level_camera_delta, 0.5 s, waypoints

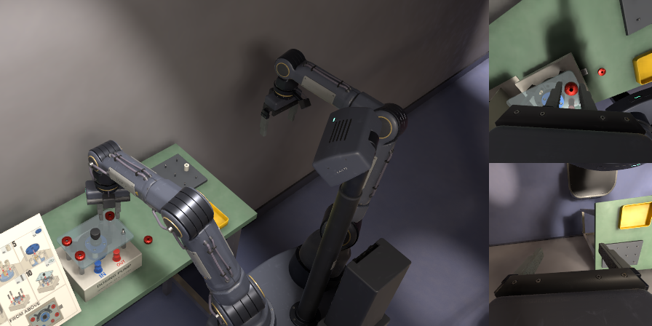R 253 1223 1399, 0 100 0, -74 0 -67, 110. L -206 1335 1088, 0 100 0, 98 0 22, 32. Base. Camera 1479, 9 71 70, 99 -12 0

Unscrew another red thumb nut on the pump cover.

R500500500 L500500500500587500500 B500500500
